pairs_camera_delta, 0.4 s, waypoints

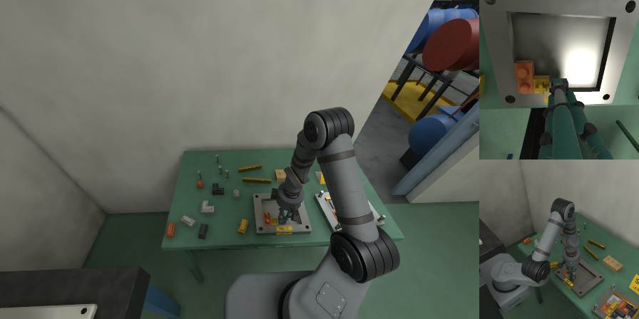R 195 260 869, 0 70 71, 69 -52 51, 21. Base. Camera 1695, 0 -70 -72

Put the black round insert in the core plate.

position x=-1 y=+15 z=+13 rotation rx=+0.0 ry=-0.2 rz=-0.1 grip=-11 | base forward=+0 left=+0 turn_left=+0.0
